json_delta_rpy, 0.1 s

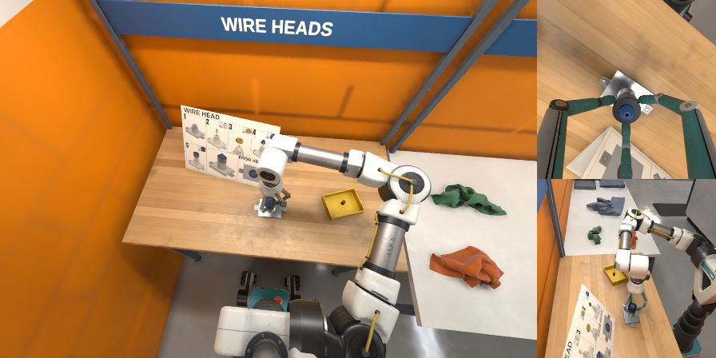R 451 23 76, 0 0 -100, -6 100 0, 44, tips 0 -28 198, 24 15 199, -26 14 199. Base. Head 5 62. Camera 126 0 905, 46 4 -88, 9 -100 0

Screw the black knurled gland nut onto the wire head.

{"arm": {"position": {"x": 0.9, "y": 0.3, "z": -0.7}, "rotation": {"roll": 0.0, "pitch": 0.0, "yaw": 4.8}, "grip": 0.28}}
